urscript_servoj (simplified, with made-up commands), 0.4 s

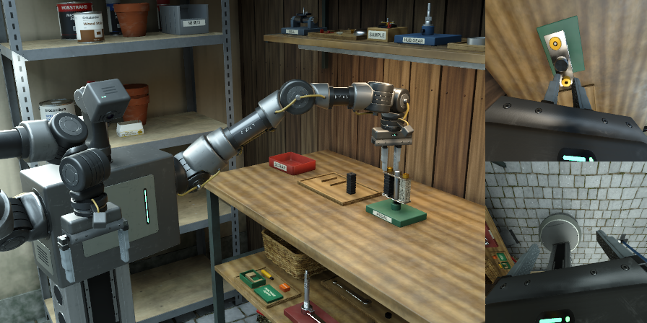R joints 138 29 -94 131 -74 44 -162, 351 -164 155, 0 0 -100, 0 -100 0, 110. L joints -36 138 -31 48 -41 77 -128, 404 777 154, 0 0 -100, -62 -78 0, 24. Torso joints 562. Base. Camera 1298 -552 679, -73 61 -30, 65 76 -4
right: servoj([2.4059, 0.4974, -1.6350, 2.2909, -1.2920, 0.7659, -2.8290])
right: rq_move(0)
left: servoj([-0.6316, 2.4135, -0.5481, 0.8329, -0.7133, 1.3388, -2.2390])
left: rq_move(200)
set_torso([0.562])
set_base([0.000, 0.000, 0.0000])

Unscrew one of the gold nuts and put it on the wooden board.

right: servoj([2.4084, 0.4973, -1.6343, 2.2892, -1.2929, 0.7688, -2.8307])
left: servoj([-0.6425, 2.4131, -0.5430, 0.8136, -0.7401, 1.3483, -2.1383])
left: rq_move(255)
set_torso([0.561])
set_base([0.000, 0.000, 0.0002])
